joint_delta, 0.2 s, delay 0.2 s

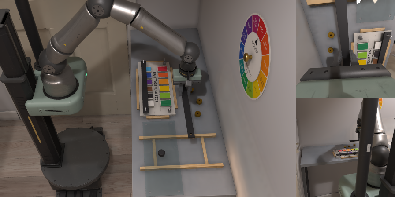R joints 8 34 -6 88 4 58 74, 597 -125 97, 0 0 -100, -100 -1 0, 24. Torso joints 457. Base. Camera 406 -1027 1103, 3 66 -75, 100 -4 0

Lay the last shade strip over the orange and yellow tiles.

R388428505621492452614490 B500500500
